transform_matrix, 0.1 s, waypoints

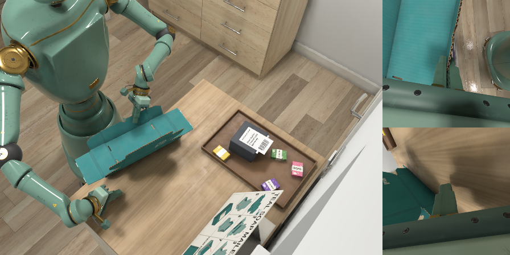R 547 -320 829, 10 78 -61, -7 -61 -79, 0. L 395 -29 838, 10 -58 -81, -85 37 -36, 3. Base. Camera 1039 -605 2061, -29 46 -84, 83 56 2
right matrix: 0.992 -0.074 0.098 0.547 -0.123 -0.609 0.783 -0.320 0.002 -0.790 -0.614 0.829; gripper: 0.000
left matrix: -0.510 -0.855 0.095 0.395 -0.729 0.370 -0.576 -0.029 0.457 -0.363 -0.812 0.838; gripper: 0.003
base: 0.000 0.000 0.000

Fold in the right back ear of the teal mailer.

right matrix: 0.992 -0.073 0.102 0.548 -0.125 -0.610 0.782 -0.320 0.005 -0.789 -0.614 0.829
left matrix: -0.615 -0.779 0.124 0.397 -0.655 0.416 -0.631 -0.021 0.440 -0.469 -0.766 0.835; gripper: 0.000
base: 0.000 0.000 -0.001
